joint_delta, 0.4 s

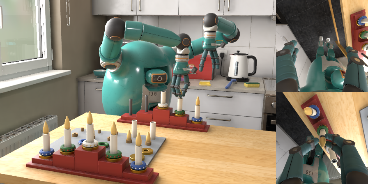R joints 123 58 -95 108 -64 77 -28, 415 -101 156, -1 1 -100, 14 -99 -1, 15, tips 0 -17 146, 12 16 146, -12 15 146. L joints 111 69 -62 117 -61 101 0, 350 155 251, 1 0 -100, 19 -98 0, 126, tips 0 75 145, 12 -74 147, -12 -74 147. Torso joints 473. Base. Camera 1485 -1167 467, -78 60 -20, 61 79 1

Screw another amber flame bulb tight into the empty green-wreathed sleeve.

R454504558505476535001502t500499500i500501500m500502501 L498500499500499499499500 B500500500
